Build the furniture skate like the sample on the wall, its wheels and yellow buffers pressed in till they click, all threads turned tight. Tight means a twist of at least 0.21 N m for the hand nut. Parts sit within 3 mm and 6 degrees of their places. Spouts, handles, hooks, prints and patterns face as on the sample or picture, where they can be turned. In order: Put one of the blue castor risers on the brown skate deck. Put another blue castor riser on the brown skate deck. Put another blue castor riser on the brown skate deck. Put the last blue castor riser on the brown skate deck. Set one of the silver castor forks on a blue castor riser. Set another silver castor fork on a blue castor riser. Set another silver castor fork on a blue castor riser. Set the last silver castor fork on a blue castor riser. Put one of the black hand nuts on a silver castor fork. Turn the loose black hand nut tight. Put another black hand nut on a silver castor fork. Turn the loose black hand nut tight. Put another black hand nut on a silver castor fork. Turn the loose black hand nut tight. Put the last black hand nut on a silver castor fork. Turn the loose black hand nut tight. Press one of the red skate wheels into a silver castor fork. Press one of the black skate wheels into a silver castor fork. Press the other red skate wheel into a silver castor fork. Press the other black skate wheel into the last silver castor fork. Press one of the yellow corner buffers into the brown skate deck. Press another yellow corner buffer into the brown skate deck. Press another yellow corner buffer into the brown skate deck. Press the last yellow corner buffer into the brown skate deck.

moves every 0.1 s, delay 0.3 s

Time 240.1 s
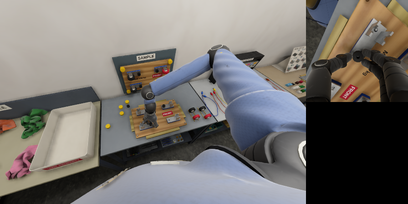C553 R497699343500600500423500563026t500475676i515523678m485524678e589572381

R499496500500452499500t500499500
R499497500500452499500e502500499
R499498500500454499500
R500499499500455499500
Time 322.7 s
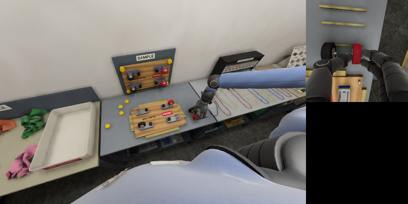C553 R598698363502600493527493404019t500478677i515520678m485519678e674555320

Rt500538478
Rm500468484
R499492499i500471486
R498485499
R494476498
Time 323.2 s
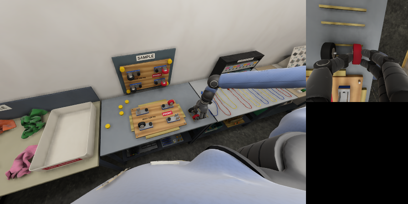C553 R598698363502600493527493404015t500481675i515519677m485518678e674555320

R488470498
R478466498
R467466497
R458472497
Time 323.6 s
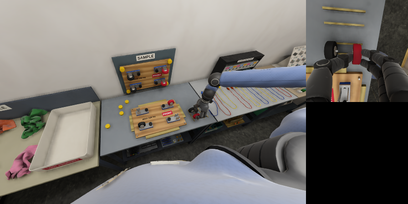C553 R597692363502600494527493404015t500481675i515519677m485518677e675553319

R453479498
R450485497
R449488496e467488540
R451492496e466487539
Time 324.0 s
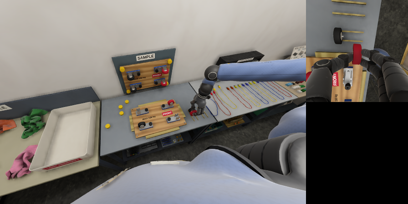C553 R585679362502600494527494404015t500481675i515519677m485518677e671550325

R455494497
R467500496
R480503498
R491503498
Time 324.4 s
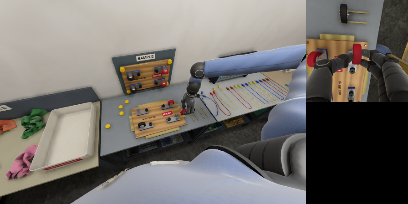C553 R564675361502600494527493404015t500481675i515519677m485518677e657546343

R497500498
hold
hold
R499500499498498500500
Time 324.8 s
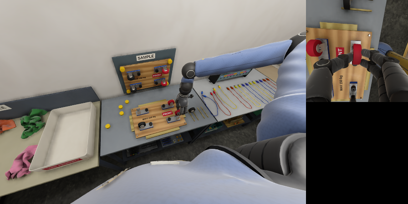C553 R554676360503600493527493404015t500481675i515519677m485518677e649547351

R499503499497497500500
R499508500498498500500
R500512499
R500514499
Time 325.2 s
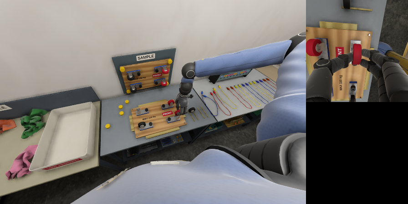C553 R554676360502600492528492404015t500481675i515519677m485518677e648547351

R500514499
R499512499
R499510499e498504501
R499508498
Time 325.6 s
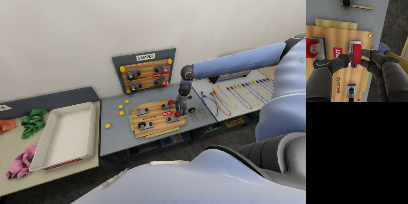C553 R554681360502599490530490405015t500481675i515519677m485518677e647550352

R499506498
R499505499
R499505499
R499508499
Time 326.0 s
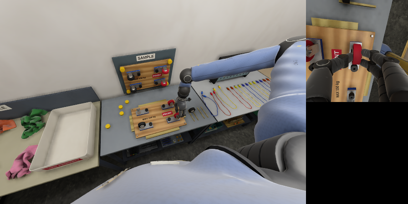C553 R554687360502599490530490405015t500481675i515519677m485518677e646552353

R500511499
R500513499
R500515499
R500515499
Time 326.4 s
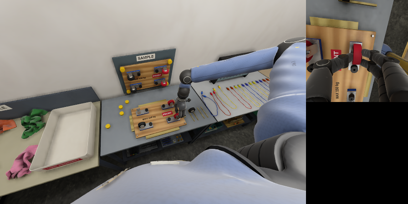C553 R554689361502600490530490405015t500481675i515519676m485518677e646554354

R500514498
R500509498
R500504498
R500499498
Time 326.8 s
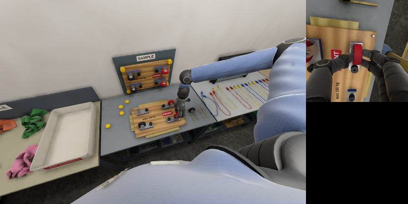C552 R554689362502600490530490405014t500483674i515520676m485519677e646554355

R500496498
R499496498
R499496498
hold
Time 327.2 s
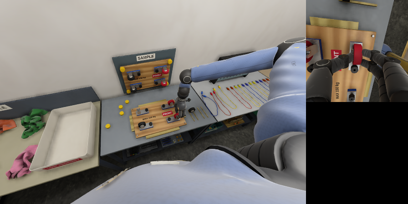C553 R554688361502599490530490405015t500482674i515520676m485519677e646554354

hold
R499497499t500520491i500484495m500483494
R499498499t500501500i500499500m500499500
Rt500499500i500501500m500501500
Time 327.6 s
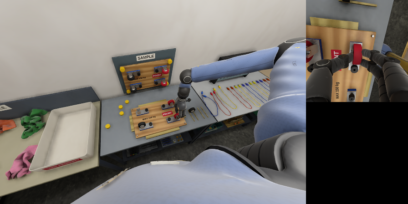C553 R554688360502600490530490405015t500481675i515520676m485518677e646554353

R499497499t500498500i500503500m500503500
R499496499t500497499i500503499m500503499
R500493499t500492500i500508500m500509500
R506485502t500489501i500509501m500510500
R514479506
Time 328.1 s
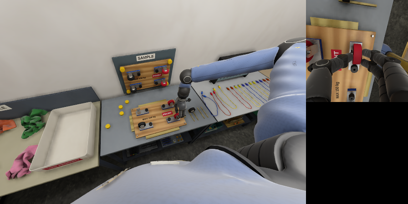C553 R554688361502600490530490405020t500479676i515522677m485521678e646553353

R527486513501500500500
R536497519
R541504521501501500500t500499500m500501500
R541507522i500501500
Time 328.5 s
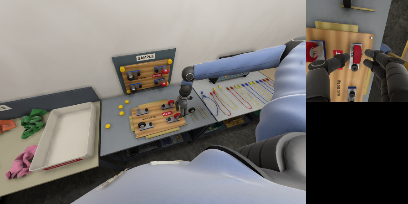C553 R557682362502600491530490405038t500469676i515530678m485530678e650551350

R540508521t500499500e518497481
R539508521502500499500e516496482
R537509519e513501484
R533510516e511505487
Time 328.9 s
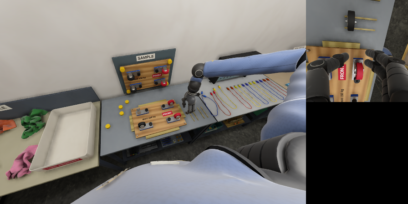C553 R574684371501600491529491405042t500467676i515531678m485532678e661551339

R522510511501501500500e506504493
R511511505
R503506502
hold
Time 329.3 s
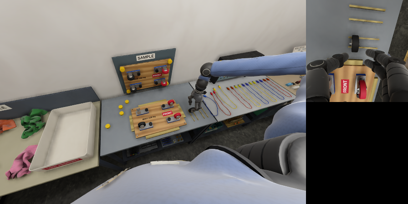C553 R590688380502600493529492405043t500467676i515532678m485532678e666550333

hold
hold
hold
hold
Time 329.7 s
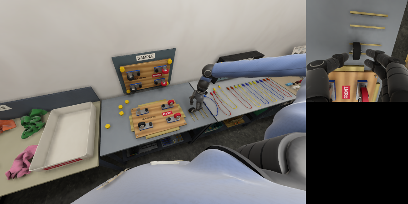C553 R593691382502600493528493404043t500467676i515532678m485532678e666551332

R499506498
R499513498t500510497i500492498m500492498
R499515498500501499500t500503500i500497500m500497500
R499513499t500510498i500493499m500493499
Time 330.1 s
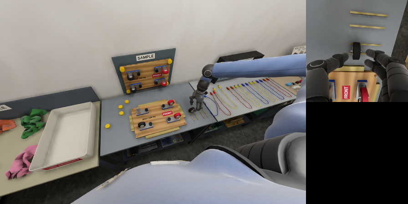C553 R593691382502600493528493404043t500467676i515532678m485532678e667551332

R499507499t500522492i500483495m500483495
Rt500504500i500497500m500497500
Rt500492503i500505502m500505502
Rt500487505i500508503m500508503
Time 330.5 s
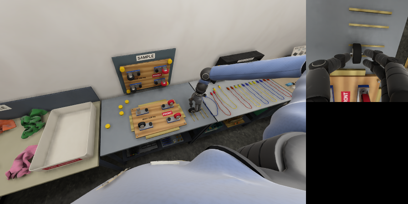C553 R593698382503600493527492404029t500474675i515526677m485526677e665554334

Rt500494503i500500502m500500502
Rt500499500i500496500m500496500
R500499499i500494500m500494500
Ri500494500m500494500
